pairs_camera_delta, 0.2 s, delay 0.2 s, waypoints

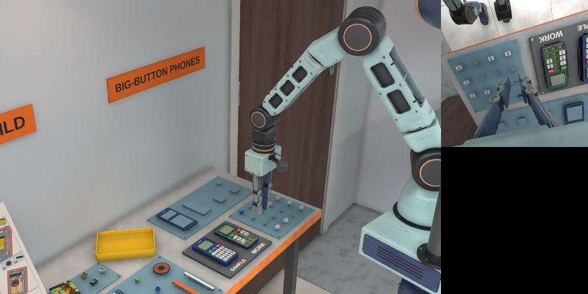R 118 168 1540, 0 90 44, -63 34 -70, 22. Base. Camera 898, 0 -90 -44

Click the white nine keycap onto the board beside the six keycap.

position x=+32 y=-25 z=+66 rotation rx=+0.2 ry=+0.0 rz=-0.3 | base forward=+0 left=+0 turn_left=+0.0
